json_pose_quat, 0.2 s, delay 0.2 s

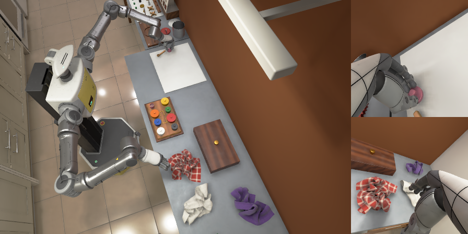R 577 -457 1117, 0 0 -100, 97 -26 0, 104, tips 9 -10 133, 25 112 135, 7 113 135, -11 113 131. L 615 570 882, 0 0 -100, -89 -46 0, 15, tips 16 -33 134, 26 -65 135, 7 -62 135, -11 -43 71. Base. Camera 723 -833 2366, -3 46 -89, 100 1 -3
{"right": {"position": [0.577, -0.457, 1.117], "rotation": [0.000, 0.793, 0.609, -0.001], "gripper": 0.104, "thumb": [0.009, -0.010, 0.133], "index": [0.025, 0.112, 0.135], "middle": [0.007, 0.113, 0.135], "ring": [-0.011, 0.113, 0.131]}, "left": {"position": [0.615, 0.570, 0.882], "rotation": [0.000, -0.855, 0.518, 0.002], "gripper": 0.015, "thumb": [0.016, -0.033, 0.134], "index": [0.026, -0.065, 0.135], "middle": [0.007, -0.062, 0.135], "ring": [-0.011, -0.043, 0.071]}, "base": [0.000, 0.000, 0.000]}

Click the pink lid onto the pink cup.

{"right": {"position": [0.576, -0.457, 1.117]}, "left": {"position": [0.615, 0.570, 0.884], "rotation": [0.000, -0.855, 0.519, 0.002], "gripper": 0.012, "index": [0.026, -0.066, 0.135], "middle": [0.007, -0.056, 0.136]}}
